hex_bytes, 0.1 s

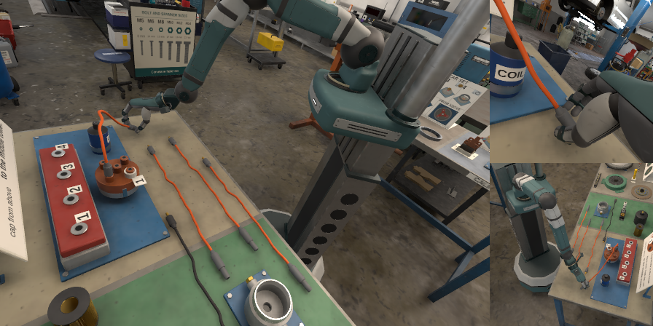R -289 543 758, -33 92 -22, -91 -25 33, 28, tips 15 25 124, 21 69 125, 4 69 125. Base. Camera 1403, 13 63 76, 98 -21 0

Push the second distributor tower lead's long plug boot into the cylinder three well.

800800800800800800CB97FF8208008007E58008007E0800800800800
